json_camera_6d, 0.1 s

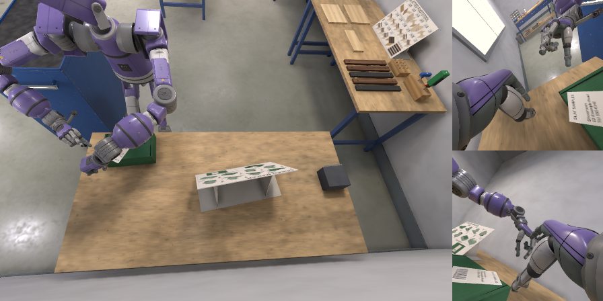R -635 -25 927, 69 67 26, 33 2 -94, 72, tips 15 -12 123, 15 105 123, 6 43 74, -10 40 66. L -550 80 893, -13 45 88, 98 -9 19, 9, tips 15 -29 124, 16 -63 125, 6 -44 74, -10 -40 66. Base. Camera 1039, 8 -44 -89
{"right": {"position": [-0.635, -0.025, 0.927], "rotation": [0.640, -0.738, 0.212, 0.332, 0.018, -0.943], "gripper": 0.072, "thumb": [0.015, -0.012, 0.123], "index": [0.015, 0.105, 0.123], "middle": [0.006, 0.043, 0.074], "ring": [-0.010, 0.040, 0.066]}, "left": {"position": [-0.550, 0.080, 0.893], "rotation": [-0.169, -0.889, 0.425, 0.977, -0.094, 0.191], "gripper": 0.009, "thumb": [0.015, -0.029, 0.124], "index": [0.016, -0.063, 0.125], "middle": [0.006, -0.044, 0.074], "ring": [-0.010, -0.040, 0.066]}, "base": [0.000, 0.000, 0.000]}

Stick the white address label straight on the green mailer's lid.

{"right": {"position": [-0.634, -0.026, 0.928], "rotation": [0.639, -0.739, 0.213, 0.343, 0.026, -0.939], "gripper": 0.068, "thumb": [0.015, -0.007, 0.124], "index": [0.015, 0.099, 0.124], "middle": [0.006, 0.043, 0.074], "ring": [-0.010, 0.040, 0.066]}, "left": {"position": [-0.549, 0.080, 0.894], "rotation": [-0.165, -0.891, 0.423, 0.976, -0.085, 0.202], "gripper": 0.009, "thumb": [0.015, -0.029, 0.124], "index": [0.015, -0.064, 0.125], "middle": [0.006, -0.044, 0.074], "ring": [-0.010, -0.040, 0.066]}, "base": [0.000, 0.000, 0.000]}
